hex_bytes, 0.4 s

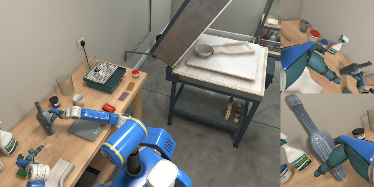R -646 1127 917, -76 37 -52, -57 0 82, 96, tips 15 -11 123, 21 104 125, 4 105 125. L -566 973 598, -11 37 92, 91 -32 24, 96, tips 15 12 123, 21 -106 124, 4 -106 125. Base. Camera 1245, -1 69 72, 100 2 0

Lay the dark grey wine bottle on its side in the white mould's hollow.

8008008008008008002718038528037FE7AC8038017B87FF800800800800800800000800800800800800800800800800800800800
